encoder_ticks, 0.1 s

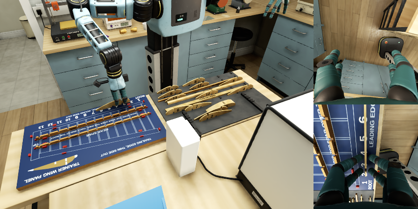R joints 73 119 -96 125 -95 68 17, 248 -486 909, 0 0 -100, -98 19 0, 12, tips 19 -14 131, 19 14 131, -19 14 131, -19 -14 131. L joints 57 115 -46 111 -73 97 -87, 303 505 1111, 0 0 -100, 0 -100 0, 112, tips 19 66 131, 19 -66 131, -19 -66 131, -19 66 131. Torso joints 729. Base. Camera 931 -715 1482, -64 40 -66, 55 83 -3
2875,3402,955,3467,967,2818,2244,12,19,-14,131,19,14,131,-19,14,131,-19,-14,131,2691,3354,1525,3314,1221,3151,1056,112,19,66,131,19,-66,131,-19,-66,131,-19,66,131,729,0,0,2048

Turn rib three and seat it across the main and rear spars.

2875,3403,954,3468,966,2817,2245,11,19,-12,131,19,12,131,-19,12,131,-19,-12,131,2691,3354,1525,3314,1221,3151,1056,112,19,66,131,19,-66,131,-19,-66,131,-19,66,131,729,0,0,2048
